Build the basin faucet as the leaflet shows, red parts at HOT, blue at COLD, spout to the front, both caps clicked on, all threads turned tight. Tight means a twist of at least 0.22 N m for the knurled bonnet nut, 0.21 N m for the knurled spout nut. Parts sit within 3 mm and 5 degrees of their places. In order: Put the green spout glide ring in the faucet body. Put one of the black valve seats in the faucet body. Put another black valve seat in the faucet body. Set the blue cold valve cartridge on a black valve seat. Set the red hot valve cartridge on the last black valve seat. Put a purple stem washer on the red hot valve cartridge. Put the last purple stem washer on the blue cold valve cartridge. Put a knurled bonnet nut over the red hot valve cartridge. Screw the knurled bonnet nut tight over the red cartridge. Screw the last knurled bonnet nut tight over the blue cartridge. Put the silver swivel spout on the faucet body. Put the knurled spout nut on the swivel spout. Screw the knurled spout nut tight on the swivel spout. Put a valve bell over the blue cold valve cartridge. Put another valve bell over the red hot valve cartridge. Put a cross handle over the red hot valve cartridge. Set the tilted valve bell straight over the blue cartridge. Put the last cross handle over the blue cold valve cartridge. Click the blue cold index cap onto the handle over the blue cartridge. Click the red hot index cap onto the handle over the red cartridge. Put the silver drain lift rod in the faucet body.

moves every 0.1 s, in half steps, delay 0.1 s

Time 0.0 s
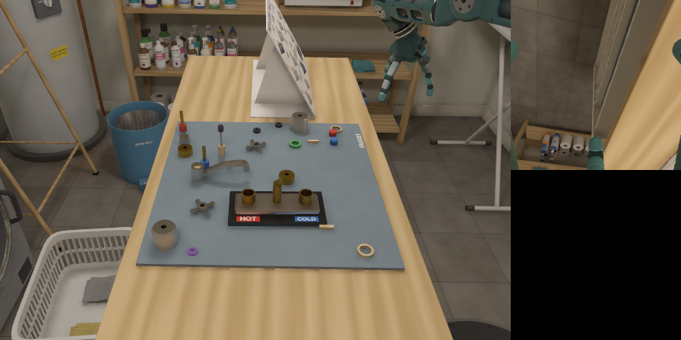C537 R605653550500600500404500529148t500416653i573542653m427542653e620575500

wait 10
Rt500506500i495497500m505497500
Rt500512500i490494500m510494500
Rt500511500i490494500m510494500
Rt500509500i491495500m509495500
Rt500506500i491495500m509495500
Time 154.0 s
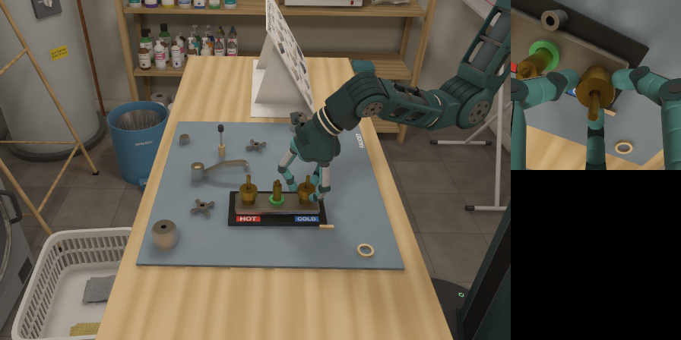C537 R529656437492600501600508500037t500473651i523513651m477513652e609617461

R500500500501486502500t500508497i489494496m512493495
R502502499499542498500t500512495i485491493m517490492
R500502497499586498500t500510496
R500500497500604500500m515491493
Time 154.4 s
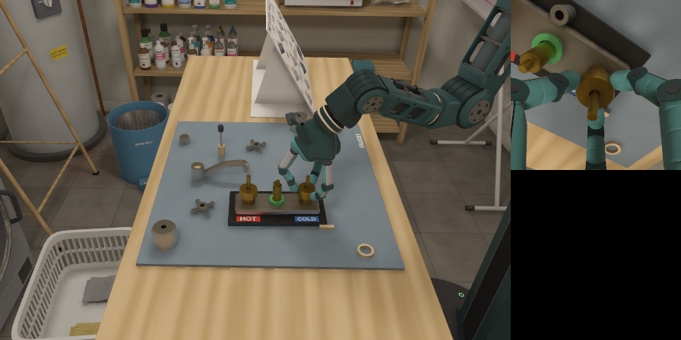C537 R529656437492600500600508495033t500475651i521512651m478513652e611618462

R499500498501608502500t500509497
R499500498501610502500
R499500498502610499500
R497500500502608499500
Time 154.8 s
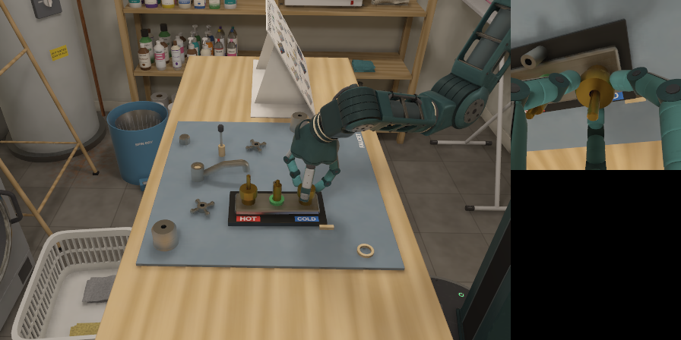C537 R529656436494600506565509424033t500475651i521512651m478513651e602613453

R497500500502600499500t500507498i490494496m511494495
R497500500500564500500t500502500i497498499m504498499
R498500501500516500500t500499500i501500500m499500500
R500500500500458500500
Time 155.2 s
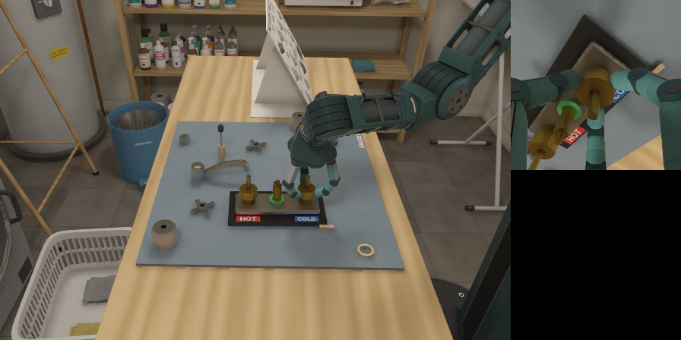C537 R529656436499600509512509401035t500474651i522513651m478513652e590603446

R500500500500412500500
R501500502500394500500
R503500503500392500500
R503500503500392500500i498499499
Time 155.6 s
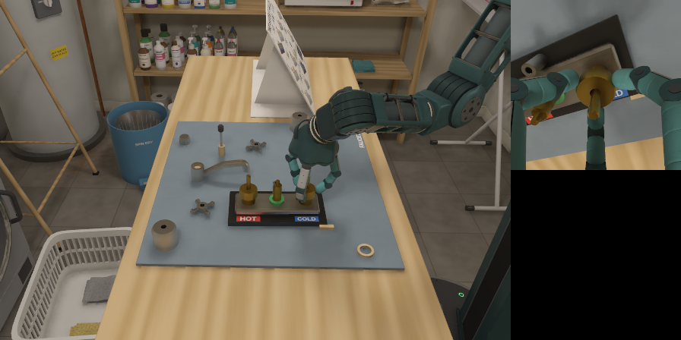C537 R529656436494600507569509428037t500473651i523513652m477513652e599611451

R501500502500392500500i497499499
R500502503500392500500
R498500501500400500500t500498501i501501501m499500501
R498500501498438501500t500503499i496498499m506497498
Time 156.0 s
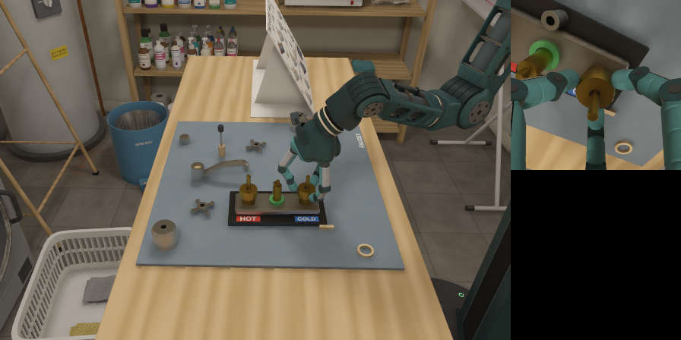C537 R529656437492600501600508501037t500473651i522513651m477513652e610617461

R500500500498486501500t500508498i489494496m512493495
R502502499500542500500t500511496i485491493m516491492
R502502499502586499500m515491493
R500500497500604500500t500507497i489494495m512493495
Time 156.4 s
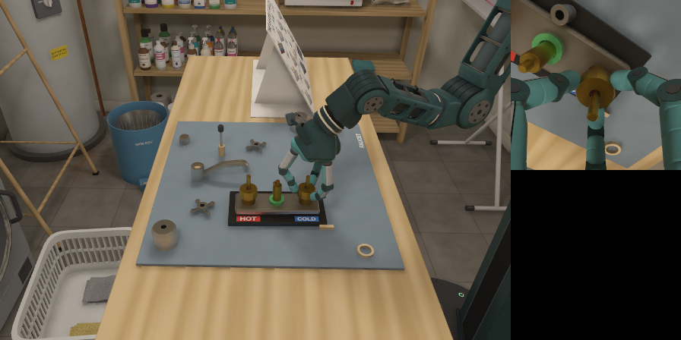C537 R529656437491600501600509496033t500474651i521512651m478513651e611618462

R499500498500608500500t500508497i488493495m513492494
R499500498500610500500t500509497m514492494
R499500498501610502500
R499500498500608500500i487493494
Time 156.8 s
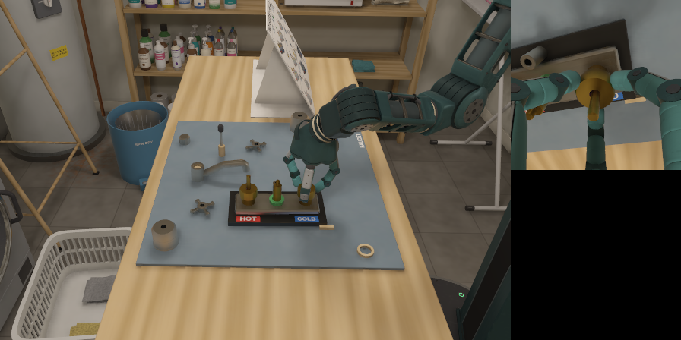C537 R529656436494600507565509424033t500475651i521512651m478513651e602613453

R497500500500600500500
R498498501502562499500
R498498501502522499500
hold
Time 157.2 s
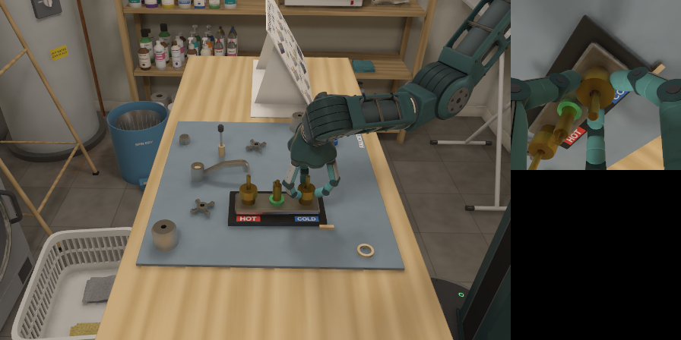C537 R529656436499600509512510401033t500475651i521512651m478513651e590603446

Rt500505498i492495497m510494496
Rt500504498i493496497m508495497
R500500500t500501499i497499499m503498499
R500500500498492501500t500499500i500500499m500500499
R500500500498454501500i501500500m499500500
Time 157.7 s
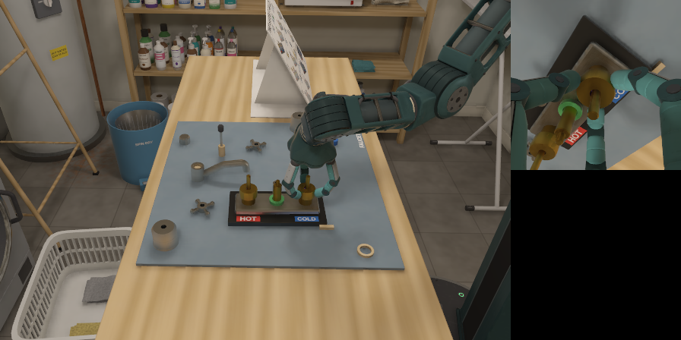C537 R529656436499600509512509401035t500474651i522513651m478513652e589603446

R501500502500414500500
R503500503500396500500
R503500503500392500500
R501500502500392500500i498499500
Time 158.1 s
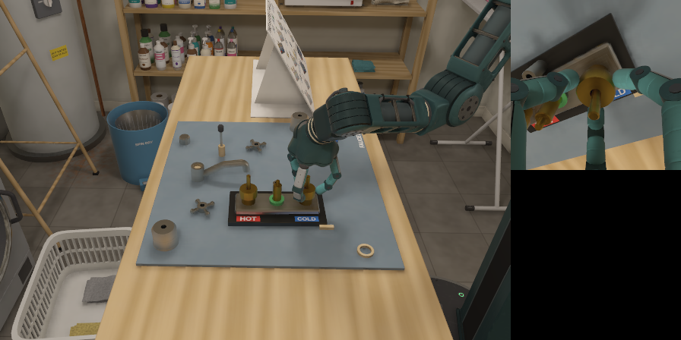C537 R529656436495600507561509421037t500473651i524514652m477513652e599611451

R501500502500392500500
R501502502500392500500
R500500503500400500500t500498501i501500500m499500500
R498498501498438501500t500503499i495497498m505497498
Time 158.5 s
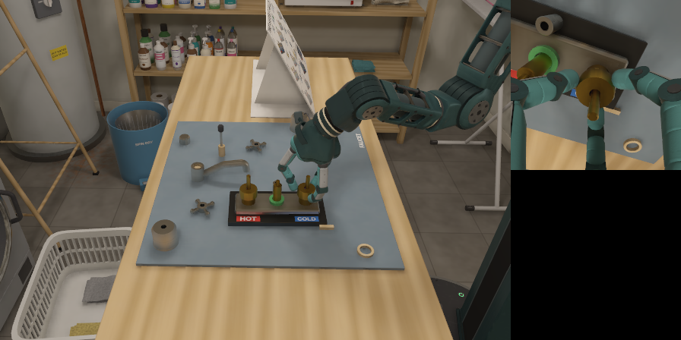C537 R529656437492600501599508491037t500473651i523513652m477514652e610617461

R500500500498486501500t500508497i489493495m512493495
R502502499500542500500t500512496i484491493m516491493
R500502497500586500500
R500500497500606500500i487492494
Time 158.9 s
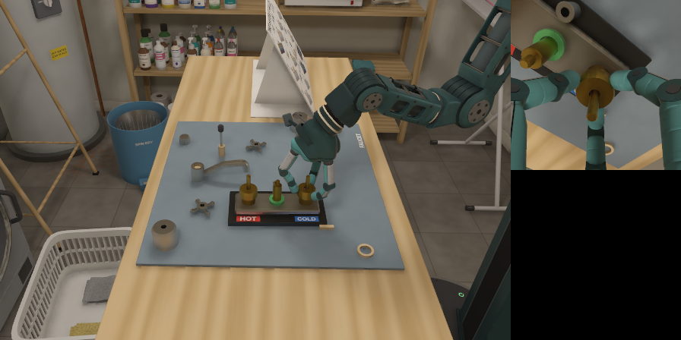C537 R529656437491600500600509505034t500474651i521512651m478513651e611618462

R499500498500610500500
R497502497502610499500
R497500497503608500500
R499500498503608500500
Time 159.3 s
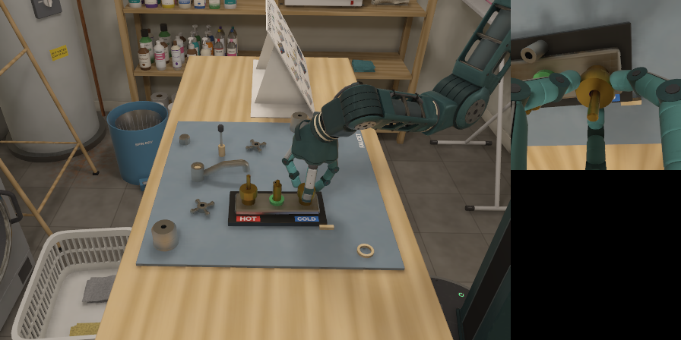C537 R529656437494600506572508431033t500475651i521512651m478513651e602613453

R497500500500602500500t500507498i490494496m511494496
R497500500500564500500t500502499i497498499m504498499
R498500501502516499500t500499500i501500500m499500500
R500500500500458497500
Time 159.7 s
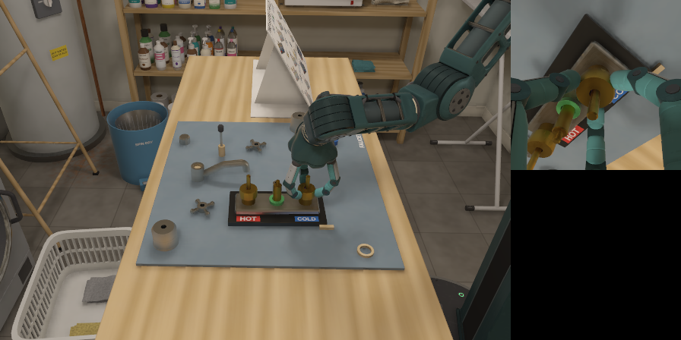C537 R529656436498600509513509401034t500474651i521512651m478513651e590604446

R501502502499414498500
R503502503499394498500
R503500503500392500500
R501500502500392500500
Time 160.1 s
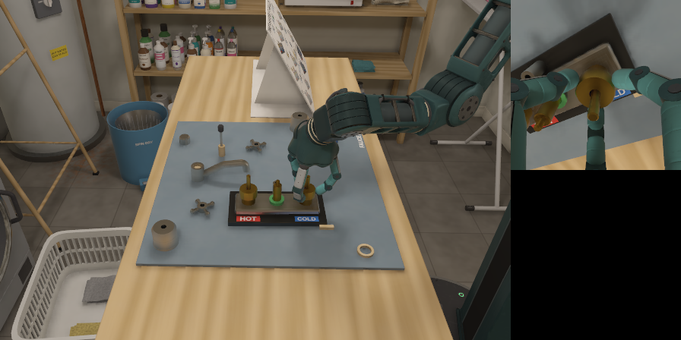C537 R529657436495600507561508421037t500473652i523513652m477513651e599611451

R501500502500392500500
R500500503500392500500i498499499
R498500501498400501500t500498501i501501501m498501501
R498500501498438501500t500503499i496498499m504498499
